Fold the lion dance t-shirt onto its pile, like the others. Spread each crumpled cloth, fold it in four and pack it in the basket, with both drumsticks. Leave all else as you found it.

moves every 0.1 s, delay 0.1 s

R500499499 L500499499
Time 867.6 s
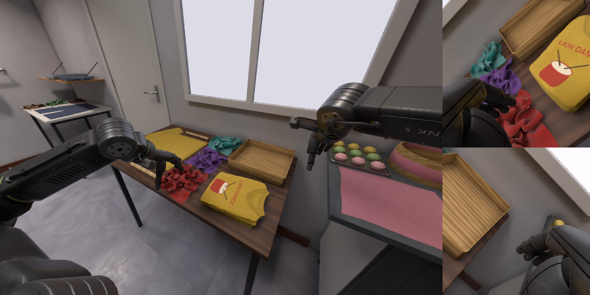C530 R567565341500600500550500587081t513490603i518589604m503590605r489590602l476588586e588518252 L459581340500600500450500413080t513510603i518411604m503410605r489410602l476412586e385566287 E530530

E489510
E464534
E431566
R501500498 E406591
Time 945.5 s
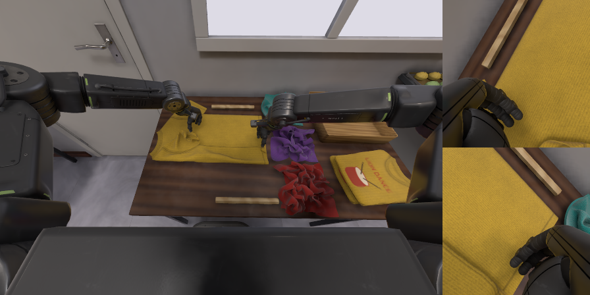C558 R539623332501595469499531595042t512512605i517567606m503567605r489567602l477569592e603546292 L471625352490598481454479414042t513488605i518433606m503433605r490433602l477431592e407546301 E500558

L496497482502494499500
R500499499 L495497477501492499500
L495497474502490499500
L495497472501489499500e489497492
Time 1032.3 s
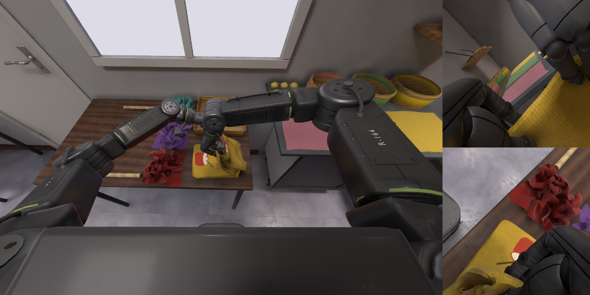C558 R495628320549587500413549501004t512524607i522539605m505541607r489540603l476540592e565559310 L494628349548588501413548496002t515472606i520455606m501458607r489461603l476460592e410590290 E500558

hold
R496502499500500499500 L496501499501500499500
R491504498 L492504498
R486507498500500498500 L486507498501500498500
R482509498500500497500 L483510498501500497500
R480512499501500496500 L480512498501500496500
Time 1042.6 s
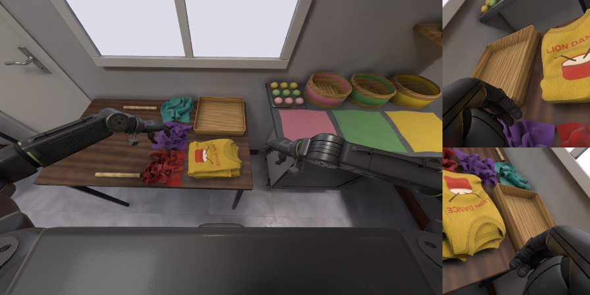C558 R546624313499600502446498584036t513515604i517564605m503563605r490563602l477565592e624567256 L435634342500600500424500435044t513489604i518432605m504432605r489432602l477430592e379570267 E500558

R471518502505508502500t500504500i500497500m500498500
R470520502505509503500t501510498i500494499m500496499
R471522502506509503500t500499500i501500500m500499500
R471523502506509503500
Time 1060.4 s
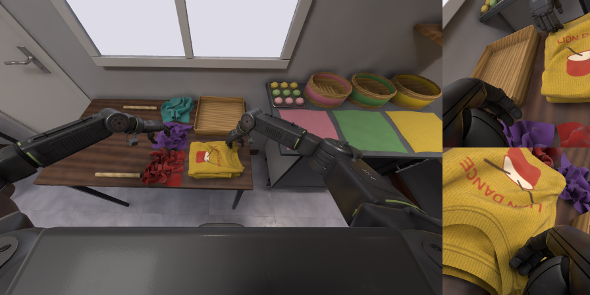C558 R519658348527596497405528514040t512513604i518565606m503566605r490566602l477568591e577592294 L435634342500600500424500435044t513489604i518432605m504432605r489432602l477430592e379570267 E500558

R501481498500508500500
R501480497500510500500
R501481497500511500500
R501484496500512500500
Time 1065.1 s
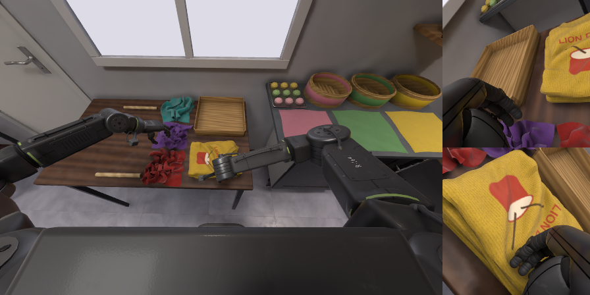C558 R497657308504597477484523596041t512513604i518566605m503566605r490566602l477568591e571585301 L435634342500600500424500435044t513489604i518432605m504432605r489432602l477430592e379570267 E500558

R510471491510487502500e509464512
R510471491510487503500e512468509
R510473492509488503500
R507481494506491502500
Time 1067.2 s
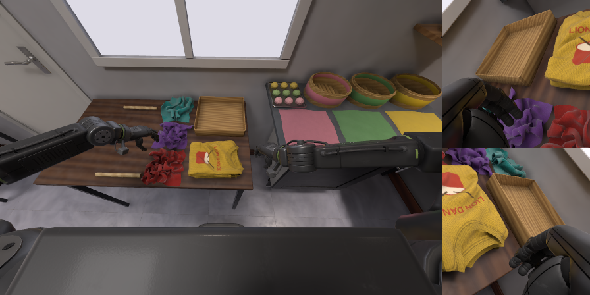C558 R541631314500600499457501590041t512513604i518566606m503566605r490566602l477568591e618555274 L426630332500600500440500420044t513489604i518432605m504432605r489432602l477430592e373563255 E500558

R560494508 L488495486500492500500
R553495506 L489496488500493500500
R545497504 L491496490500494500500
R531499503 L494498493500496500500
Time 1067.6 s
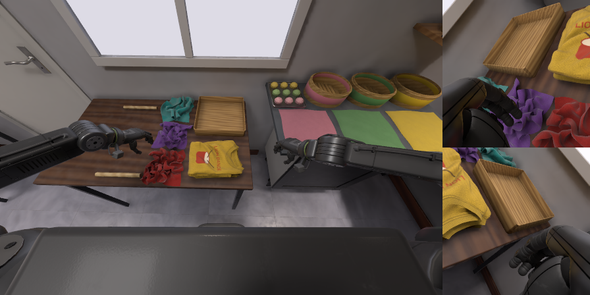C558 R560628317500600500457500590041t512513604i518566606m503566605r490566602l477568591e626554255 L422629328500600500447500415044t513489604i518432605m504432605r489432602l477430592e371559250 E500558

hold
hold
hold
R501499499
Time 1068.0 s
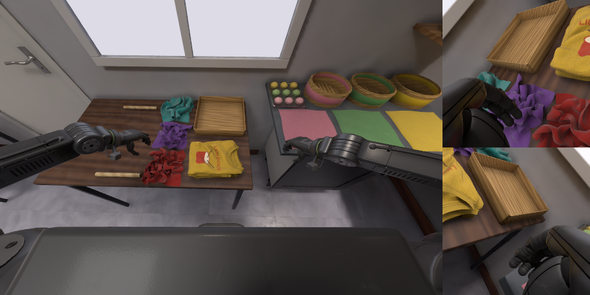C558 R567628318500600500457500590041t512513604i518566606m503566605r490566602l477568591e627554249 L420628327500600500450500413044t513489604i518432605m504432605r489432602l477430592e370558248 E500558

hold
hold
hold
L500499499 B500505500
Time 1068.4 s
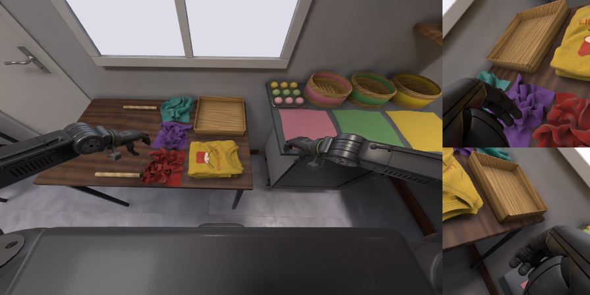C558 R568628318500600500457500590041t512513604i518566606m503566605r490566602l477568591e627554249 L420628327500600500450500413044t513489604i518432605m504432605r489432602l477430592e370558248 E500558

B500513500
B500522500
B500531500
B500540500
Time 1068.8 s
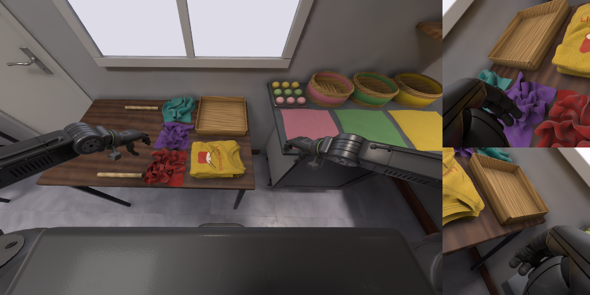C558 R567628318500600500457500590041t512513604i518566606m503566605r490566602l477568591e625554249 L419628327499600500450500413044t513489604i518432605m504432605r489432602l477430592e369558248 E500558

B500548500
B500554500
B500560500
B500565501
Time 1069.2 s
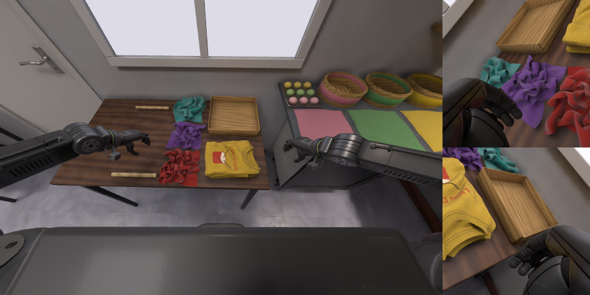C558 R567628318500600500457500590041t512513604i518566606m503566605r490566602l477568591e626554249 L420628327500600500451500413044t513489604i518432605m504432605r489432602l477430592e370558248 E500558

B500568501
B500570500
B500570500
B500569500
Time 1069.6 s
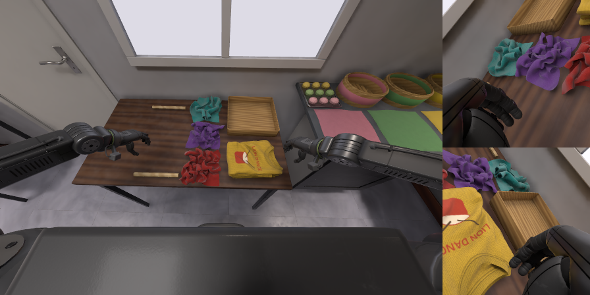C558 R568628318500600500457500590041t512513604i518566606m503566605r490566602l477568591e627554249 L420628327500600500450500413044t513489604i518432605m504432605r489432602l477430592e370558248 E500558

B500567501
B501564500
B501559500
B500553500
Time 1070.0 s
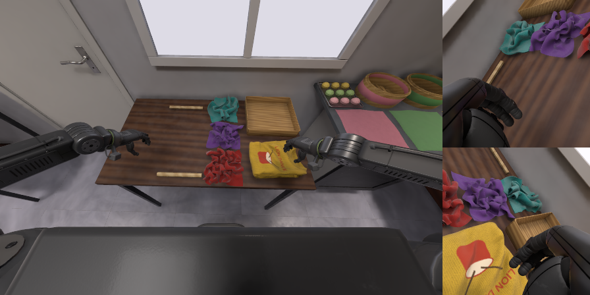C558 R568628318500600500457500590041t512513604i518566606m503566605r490566602l477568591e627554249 L420628327500600500450500413044t513489604i518432605m504432605r489432602l477430592e371558248 E500558

B499546500
B500538500
B500529500
B500520500
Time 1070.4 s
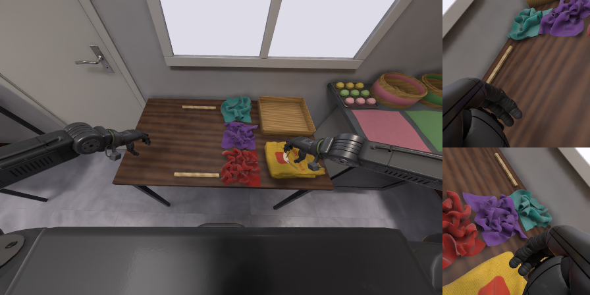C558 R568628318500600500457500590041t512513604i518566606m503566605r490566602l477568591e626554248 L421628327500600500450500413044t513489604i518432605m504432605r489432602l477430592e370558248 E500558

B500510500
hold
hold
hold
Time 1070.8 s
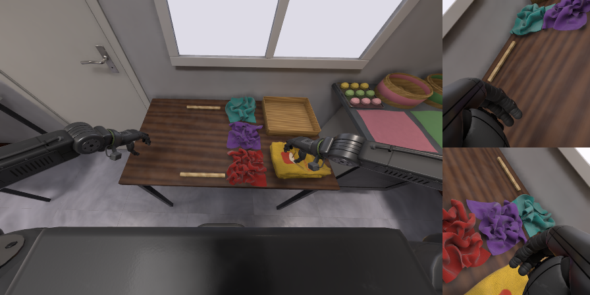C558 R568628318500600500457500590041t512513604i518566606m503566605r490566602l477568591e628554248 L421628327500600500450500413044t513489604i518432605m504432605r489432602l477430592e372558248 E500558

hold
R498499499
hold
hold
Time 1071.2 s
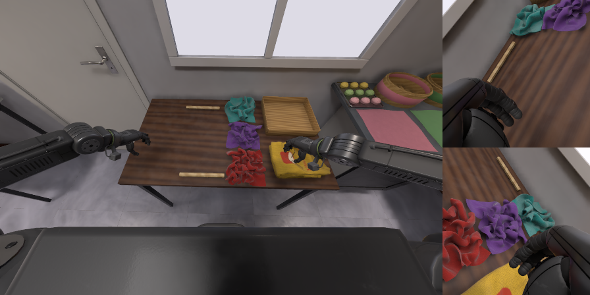C558 R568628318500600500457500590041t512513604i518566606m503566605r490566602l477568591e627554249 L420628327500600500450500413044t513489604i518432605m504432605r489432602l477430592e370558248 E500558

hold
R500500499t500501500i500499500l500499500 L502499499t500499500i500501500r500501500
R497502497500499500500t500505500i500494500m500495500r500495500l500494500 L509500497500502500500t500494500i500506500m500506500r500506500l500506500
R493504496500497500500 L518501495501504500500t500488500i500512500m500512500r500512500l500511500
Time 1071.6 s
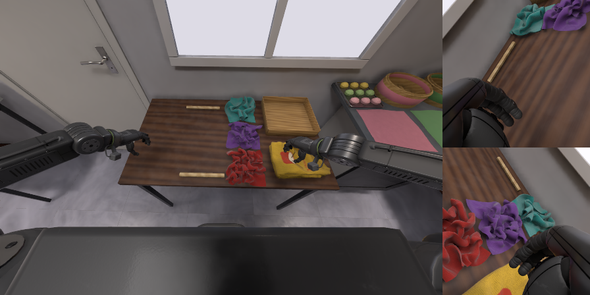C558 R568628318500600500457500590040t512513604i518565606m503566605r490566602l477568591e627554249 L420628327500600500450500413044t513489604i518432605m504432605r489432602l477430592e370558248 E500558

R490507494500496500500t500505500m500495500r500495500 L528502492501507499500t500489500i500511500m500512500r500511500l500511500
R487509493500495500500t500502500i500497500m500499500 L535503490501509499500t500495500i500502500m500500499r500505500l500504500
R485511492500495500500t501507499i500496499m500498500 L540505489501511499500t500501500i500501500m500501500r500502500l500501500
R484513491500494500500t500501500i500499500m500499500 L545506488502512499500t500500501r500502500l500502500
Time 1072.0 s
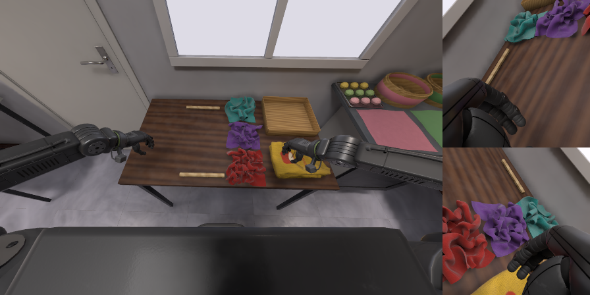C558 R565630317500600500454500589030t513518604i518559606m503560605r490561602l477562591e627554251 L427629325500600501446501416022t513478604i518443605m504443605r489443602l477441592e371560250 E500558

R483514491500493500500i500501500 L548508488502513498500t501493498i500505499m500504500
R482516490500493500500 L551509487503514497500t500499500i500501500m500501500r500501500
R483517490500493500500 L553512486503515497500t500495499i500501500m500501500
R483519490500493501500i500501500 L554513486504516496500t500490497i500504499m500503499
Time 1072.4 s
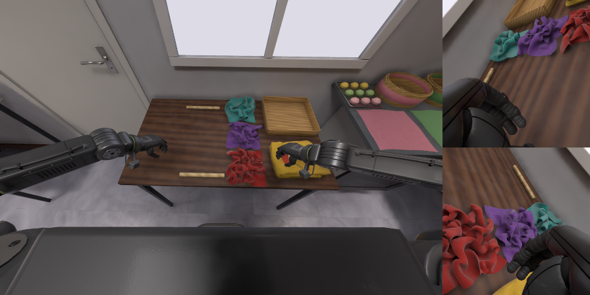C558 R560634314500600500448500586027t513519604i518559605m503560605r490560602l477562591e626555255 L441631322502600502435503424018t513475604i518445605m504444605r489445602l477443592e373565254 E500558

R484520490500493501500 L555515486504517496500t499500500i500499500m500501500
R484521491500493501500 L555517486504518495500t500495499i500503500m500502500
R486522491500493500500 L555518486504518495500t500506502i500499501m500500501
R487523492500493500500 L555519486504519495500t501499500i500501500m500501500e521527526
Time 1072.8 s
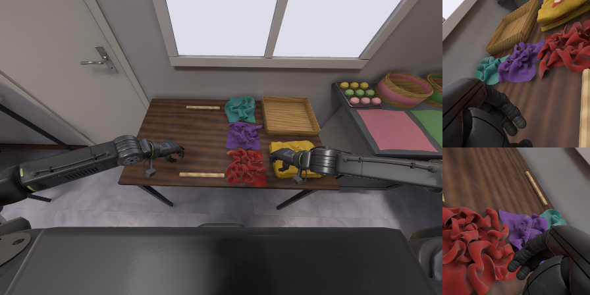C558 R555640312500600500442500582028t513519604i518560606m503559605r490560602l477562591e624558259 L457635318506600506423508436013t513471603i518446605m504445605r489445602l477443592e377573261 E500558

R488524492500494500500 L554520487503519494500t500505501i500499500m500499500
R490524492501494500500 L552520488504519494500
R491525493501495501500 L550522488503519493500
R492525493501495501500 L547523489503518493500
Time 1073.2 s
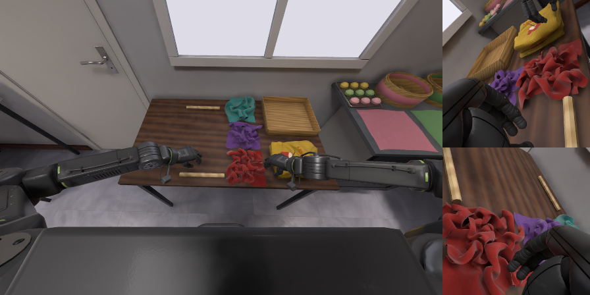C558 R552647310500600500438500578028t513519604i518560606m503559605r490560602l477562591e622562264 L472641315512599507414514451015t513473604i518446605m504446605r489445602l477443592e383581269 E500558

R492525493501495501500 L544525490503518492500
R493524494501495501500 L541526491503518492500
R494524495501496501500 L538527491503517491500
R495523496501496501500 L535527491502516491500
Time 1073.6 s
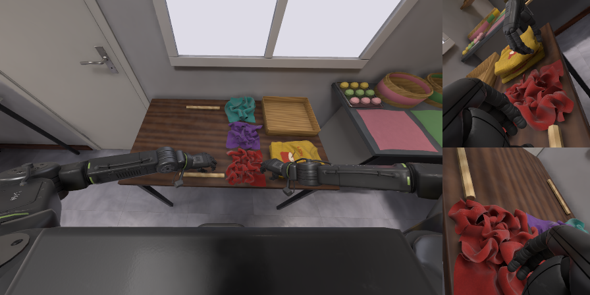C558 R549654308499600501434499575028t513519604i518560606m503559605r490560602l477562591e620567266 L486648311521598507408522469017t513476604i518446605m504445605r489445602l477443592e391587276 E500558

R496522497501497501500 L532526493502515491500e533495537
R497520496501497501500 L527525495502513493500e530504526
R498518497 L523523497502511494500e525520507
R499515496501498500500 L519520497501510494500e519532491
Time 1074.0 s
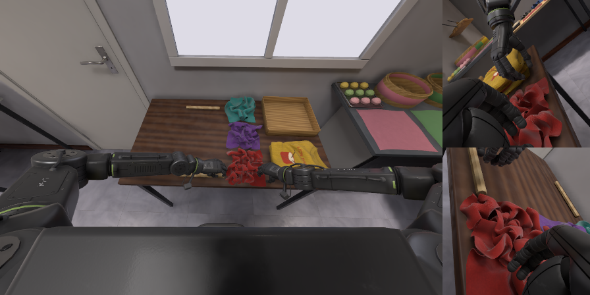C558 R548662307498600502430497572028t513519604i518560606m503559605r490560602l477562591e618572267 L499657308532595503406532488017t513476604i518446605m504445605r489445602l477443592e401588286 E500558

R499510497 L514513497e513528487
R499505498501499500500 Le507518490
hold
hold
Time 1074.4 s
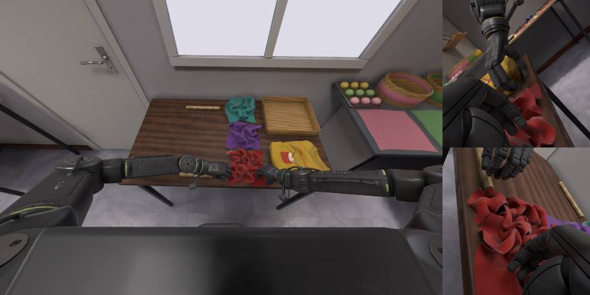C558 R547666306498600502429497570028t513519604i518560606m503559605r490560602l477562591e617574267 L504662308537593501407537496017t513476604i518446605m504445605r489445602l477443592e406596283 E500558

hold
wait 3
L499500499
R499499500 L498500499
hold
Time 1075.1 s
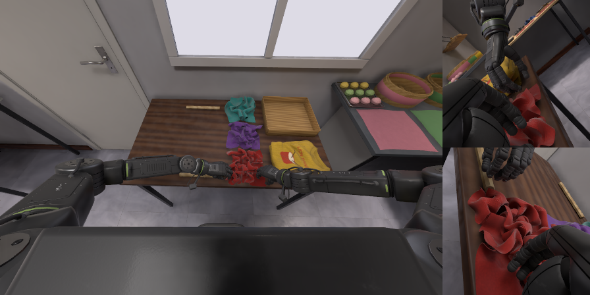C558 R547666306497600503429496570028t513519604i518560606m503559605r490560602l477562591e617574267 L504663308537593501407537496017t513476604i518446605m504445605r489445602l477443592e406596283 E500558

hold
hold
L500499499
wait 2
R499501499 L500502499
R499503499 L500504499
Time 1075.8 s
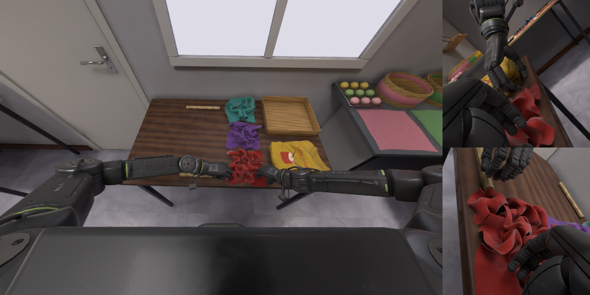C558 R547666307497600503429496570028t513519604i518560606m503559605r490560602l477562591e617574267 L504663308537593501407537496017t513476604i518446605m504445605r489445602l477443592e406596283 E500558

R499506499 L500508500
R499507499 L500510500
R499509499 L499512500
R499509499 L499513500501500499500
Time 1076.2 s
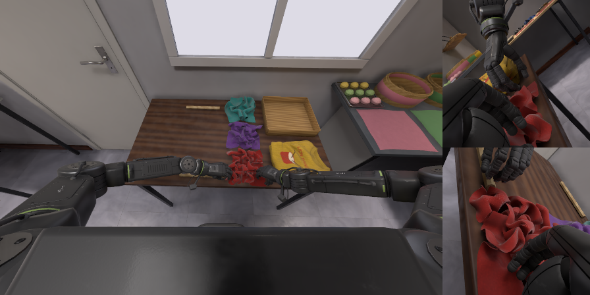C558 R547668307497600503429496570028t513519604i518560606m503559605r490560602l477562591e617576267 L504665308537593501407537496017t513476604i518446605m504445605r489445602l477443592e406598282 E500558

R499509499 L500513500
R499509499 L500513500
R500507499 L500511499
R499506499 L499509500
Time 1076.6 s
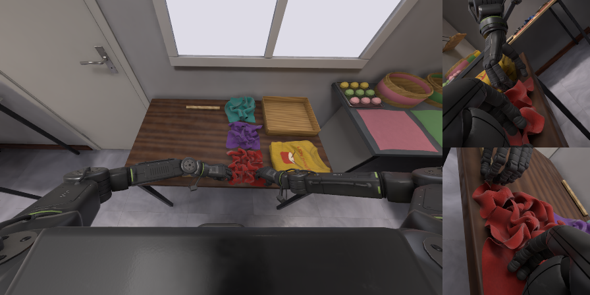C558 R547671307497600502429496570028t513519604i518560606m503559605r490560602l477562591e616578267 L504669308538593502408538496017t513476604i518446605m504445605r489445602l477443592e408602279 E500558

L500506499
R499502499
L500501499
hold
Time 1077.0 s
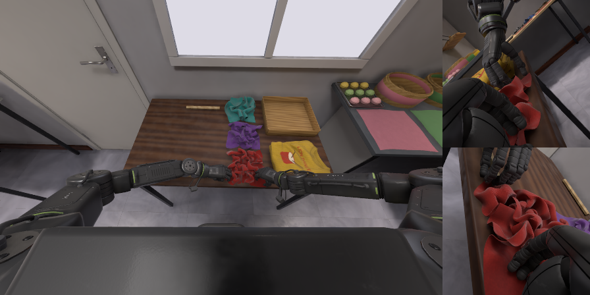C558 R547672307497600503429496570028t513519604i518560606m503559605r490560602l477562591e615579267 L504671309538593502408538496017t513476604i518446605m504445605r489445602l477443592e409604278 E500558

hold
R500500499
R500501499
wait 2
R499500499
R499501499
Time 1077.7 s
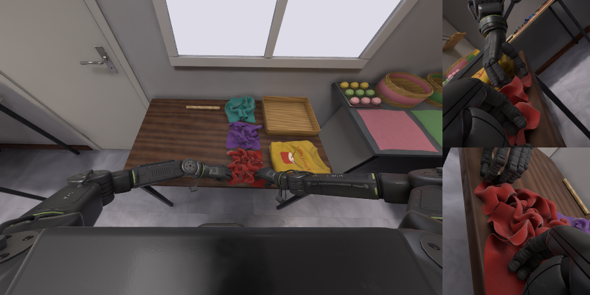C558 R547673307497600503429496570028t513519604i518560606m503559605r490560602l477562591e615579267 L504671309538593502408538496017t513476604i518446605m504445605r489445602l477443592e409604278 E500558

hold
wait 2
R499500500t500505500i500494500m500495500r500495500l500495500
R498501501
Ri500494500m500495500r500495500l500495500
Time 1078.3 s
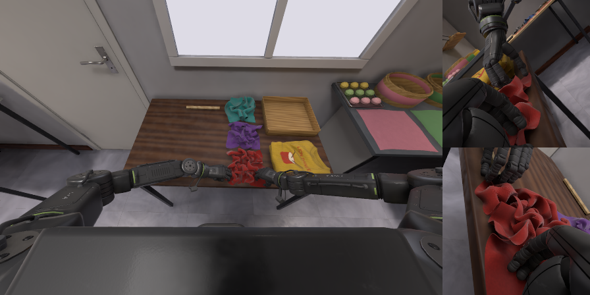C558 R547673307497600502429496570026t512520604i518559606m503559605r490559602l477561592e615579267 L504671309538593502408538496017t513476604i518446605m504445605r489445602l477443592e409604278 E500558

R497501502t500504500i500494500m500495500r500495500l500495500
R497501502t500504500i500494500m500495500r500495500l500495500
R497501502i500494500m500495500r500495500l500495500
R497501502t500504500i500494500m500495500r500495500l500495500
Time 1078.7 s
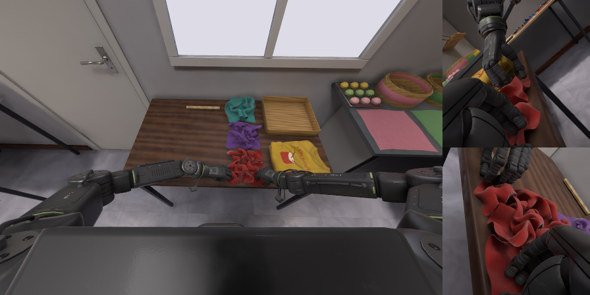C558 R546673307497600502429496570014t512524604i518550606m503552605r490552602l477554592e614580268 L504671309538593502408538496017t513476604i518446605m504445605r489445602l477443592e409604278 E500558

R497501503t500504500i500494500m500495500r500495500l500495500
R497501503t501505500i500493499m500495500r500495500l500495500
R497501503t501505500i500493498m500495500r500495500l500495500
Rt500505500m500494500r500495500l500495500
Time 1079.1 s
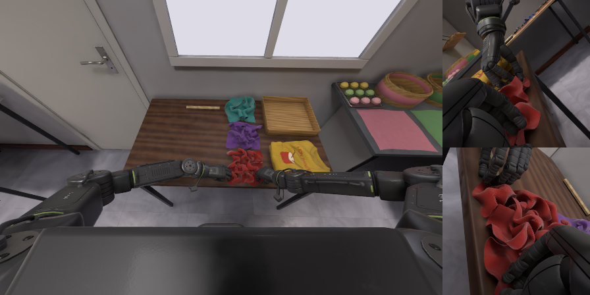C558 R545673308497600502429496570004t512528604i518544606m503546605r490546602l477548592e614580269 L504671309538593502408538496017t513476604i518446605m504445605r489445602l477443592e409604278 E500558

R498500501t500505500m500494500r500495500l500495500
Rt500506500r500495500l500495500
Rt500506500
R500501500t501507499
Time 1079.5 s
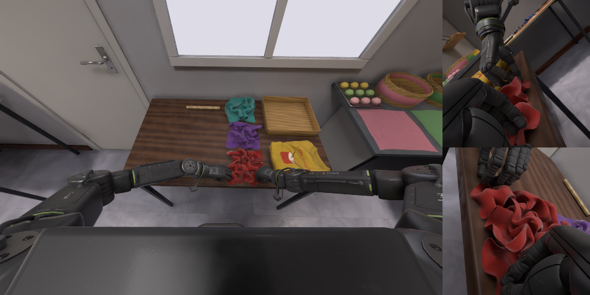C558 R545673309497600502429496570000t512532605i518540605m503539606r490540603l477542592e614580269 L504671309538593502408538496017t513476604i518446605m504445605r489445602l477443592e409604278 E500558

Rt501508499i499501500m500498499
Rt501511496i499497499m500497498
Rt502517493i499493497m501495497
Rt502522491i499488495m501494497
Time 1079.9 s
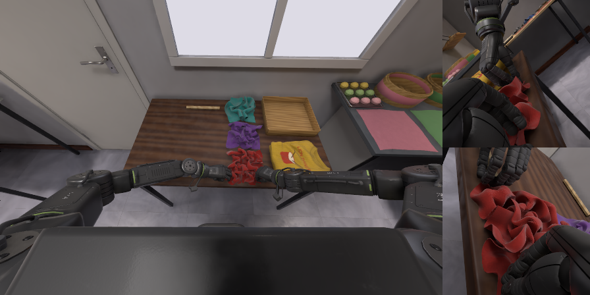C558 R544673309497600502429496570000t512536606i518542605m503539606r490538602l477540592e613580269 L504671309538593502408538496017t513476604i518446605m504445605r489445602l477443592e409604278 E500558

hold
hold
Rt502513494i495493497
hold
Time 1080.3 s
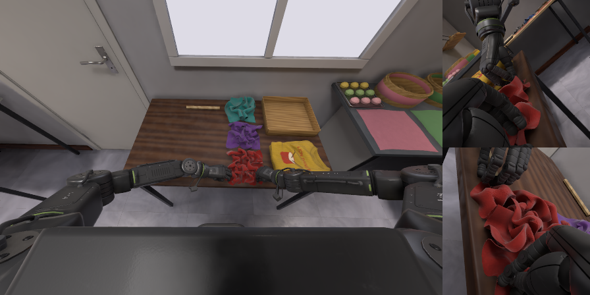C558 R545673309497600502429496570000t512546602i521538604m503536604r490538602l477540592e613580269 L504671309538593502408538496017t513476604i518446605m504445605r489445602l477443592e409604278 E500558

hold
Ri498490495 Lt500496500i500504500m500505500r500506500l500506500
L501500499
L502500499m500505500r500506500l500506500
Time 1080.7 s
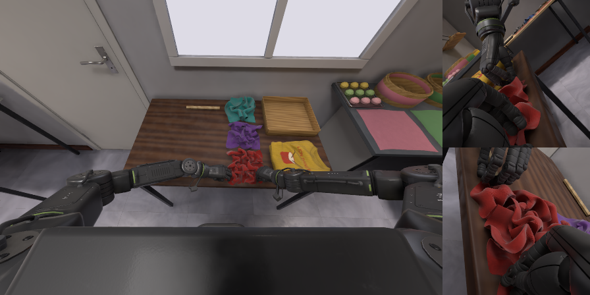C558 R545673309497600503429496570000t512547602i519540605m503535604r490538602l477540592e613580269 L504671309538593502408538496016t513475604i518447605m504446605r489446602l477445592e409604278 E500558

Ri496494498 L503500499t500497500i500504500m500505500r500506500l500506500
Rt502509496 L503500499t500497500i500504500m500505500r500506500l500506500
L503500500t500497500i500504500m500505500r500506500l500506500
Ri499491496 L503500500t500497500i500504500m500505500r500506499l501506500
